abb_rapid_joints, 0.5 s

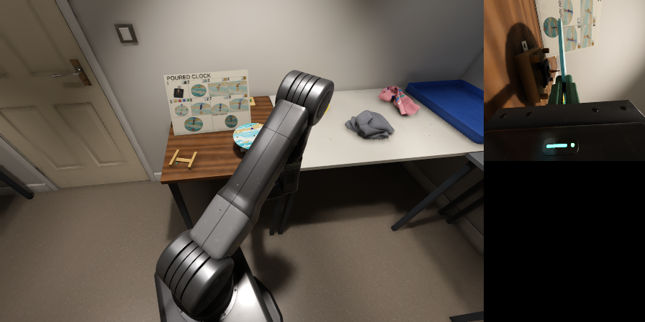R joints 63 66 100 132 79 -80, 476 -370 93, 96 -29 -3, 3 -1 100, 5. Torso joints 472. Base. Camera -97 -36 714, 62 -28 -73, -41 -91 0
MoveAbsJ [63.3,65.8,100.2,132.1,78.8,-79.7], vmax, fine, tool0;
g_MoveTo 4.7;
Set_torso [472.1];
Set_base [0.0,0.0,0.0];

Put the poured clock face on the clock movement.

MoveAbsJ [63.8,66.7,99.4,133.4,79.0,-80.0], vmax, fine, tool0;
g_MoveTo 0.1;
